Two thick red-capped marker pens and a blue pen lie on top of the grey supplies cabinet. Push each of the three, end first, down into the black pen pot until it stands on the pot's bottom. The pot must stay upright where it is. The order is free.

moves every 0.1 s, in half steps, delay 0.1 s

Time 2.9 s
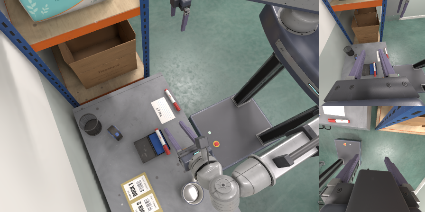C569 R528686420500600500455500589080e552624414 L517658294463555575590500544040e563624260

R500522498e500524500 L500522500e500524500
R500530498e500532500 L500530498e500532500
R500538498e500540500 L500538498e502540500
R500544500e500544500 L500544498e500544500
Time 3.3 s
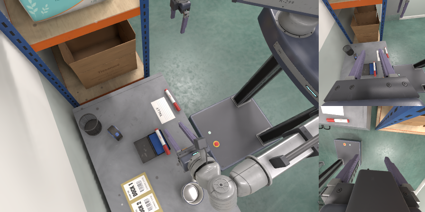C569 R528692420500600500455500589080e552630414 L517663294463555575590500544040e562630259

R500552500e500546500 L502552500e500546502
R500558500e500548500 L502558500e499548506
R502560500e500548500 L500558500e499548504
R502560500e500546500 L500554500e500546502
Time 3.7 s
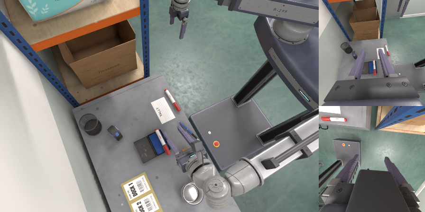C569 R528701420500600500455500589080e552640414 L517674294463556574590500544040e562640260

R500558500e500546500 L500550500e502546500
R500560498e500546500 L502552498e502546500
R500558498e500546500 L502550498e502546500
R502558500e500546500 L500550500e502546500
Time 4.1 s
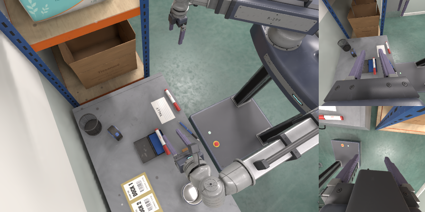C569 R528711420500600500455500589080e552650414 L517684294463556574590500544040e562650260

R500558500e500546500 L500550500e500546502
R500558500e500546500 L500552500e500546502
R500558498e500546500 L502552498e502546500
R502560500e500546500 L502552498e502546500
